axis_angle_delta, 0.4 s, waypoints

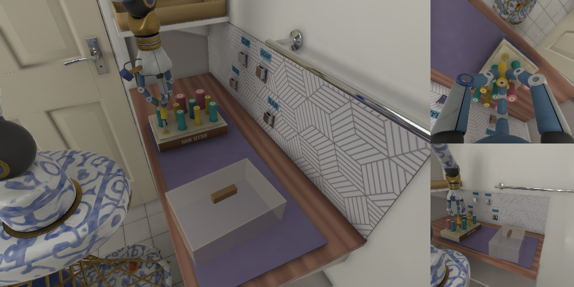R 325 246 171, 1 0 -100, -41 91 -1, 15, tips 0 -16 146, 13 7 146, -13 8 145. Base. Camera 430 -358 523, 5 75 -66, 99 -10 -3

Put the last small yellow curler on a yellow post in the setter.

position: -0.5 0.5 -0.4; rotation: 0.46 0.84 -0.29 0.8; gripper: 0.0; thumb: 0.0 1.1 -0.5; index: -1.5 -0.8 -0.9; middle: 1.2 -0.9 -0.7
base: 0.0 0.0 0.0
